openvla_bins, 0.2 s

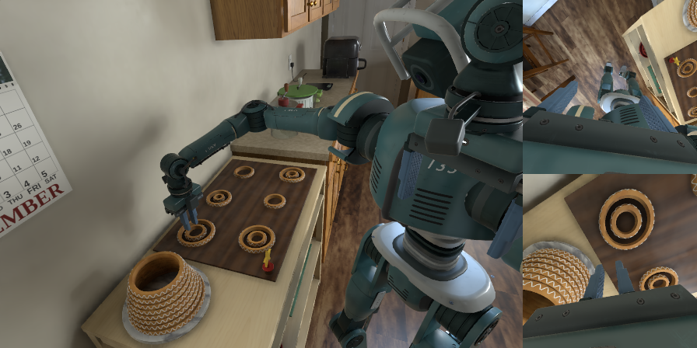R -222 154 900, 8 84 53, 53 -49 69, 22. L 228 49 352, 7 85 53, -43 -45 78, 110. Base. Camera 715, -7 -85 -53

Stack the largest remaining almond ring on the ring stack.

133 122 164 128 128 128 50 128 128 128 128 128 128 255 128 128 128
